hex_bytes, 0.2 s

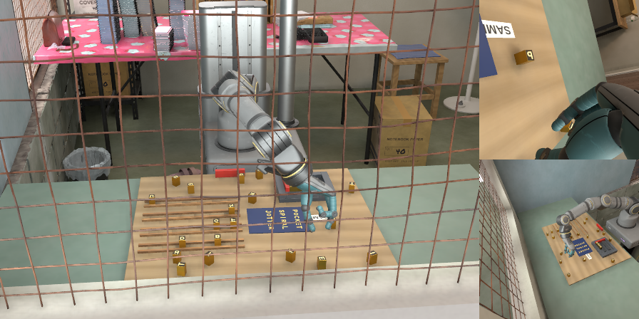R 161 663 1001, 4 93 -36, 93 9 34, 13, tips 12 21 104, 13 58 105, 5 36 62. Base. Camera 743, 0 45 89, 100 1 0

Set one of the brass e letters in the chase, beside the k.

7377BA93281077B9BBD49800800800800800800800800800800800800
